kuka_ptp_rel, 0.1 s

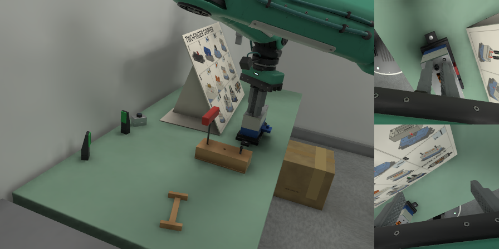R joints 95 27 -83 83 -86 100 -124, 658 -126 1029, 0 0 -100, 0 -100 0, 110. L joints 105 38 -113 126 92 -72 164, 440 134 894, 0 0 -100, 98 -20 0, 14. Torso joints 581. Camera 27 927 1217, 58 -71 -41, -74 -67 12

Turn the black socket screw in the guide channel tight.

L: PTP_REL {A1 -0.34, A2 0.18, A3 0.44, A4 0.03, A5 -0.11, A6 -0.45, A7 -12.27}
L: GRIP(0.1)
